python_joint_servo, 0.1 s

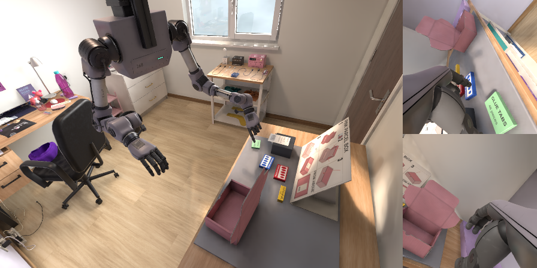R joints -15 13 132 9 -51 5, 459 -290 310, 47 4 -88, 88 8 47, 54, tips 15 12 125, 24 81 125, 5 81 125, -14 81 122, -35 82 110. L joints 2 17 88 44 -49 -78, 515 338 93, 42 21 -88, -53 85 -5, 70, tips 15 11 123, 26 -104 125, 5 -43 74, -11 -40 66, -27 -37 59. Torso joints 711. Base. Camera 951 -501 865, -58 52 -63, 72 69 -8
right.servo_j([-0.267, 0.229, 2.302, 0.150, -0.888, 0.092])
right.gripper.move(0.054)
right.move_thumb(0.015, 0.012, 0.125)
right.move_index(0.024, 0.081, 0.125)
right.move_middle(0.005, 0.081, 0.125)
right.move_ring(-0.014, 0.081, 0.122)
right.move_little(-0.035, 0.082, 0.110)
left.servo_j([0.032, 0.298, 1.536, 0.771, -0.862, -1.354])
left.gripper.move(0.070)
left.move_thumb(0.015, 0.011, 0.123)
left.move_index(0.026, -0.104, 0.125)
left.move_middle(0.005, -0.043, 0.074)
left.move_ring(-0.011, -0.040, 0.066)
left.move_little(-0.027, -0.037, 0.059)
torso.move(0.711)
base.move(0.000, 0.000, 0.000)

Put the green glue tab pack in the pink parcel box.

right.gripper.move(0.055)
right.move_thumb(0.015, 0.011, 0.125)
right.move_little(-0.035, 0.081, 0.110)
left.servo_j([0.033, 0.297, 1.529, 0.773, -0.858, -1.359])
left.gripper.move(0.068)
left.move_thumb(0.015, 0.008, 0.124)
left.move_ring(-0.012, -0.040, 0.066)
left.move_little(-0.027, -0.037, 0.060)
